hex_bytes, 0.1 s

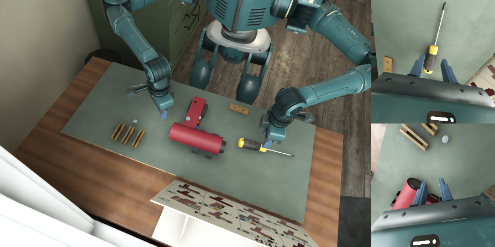R -60 741 511, 0 100 0, -48 0 88, 30. L 296 749 414, 0 100 0, -23 0 -97, 42. Base. Camera 839, 3 85 53, 100 -3 0

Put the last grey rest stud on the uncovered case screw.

908895845800800800BA28008008008008008009F4800800800
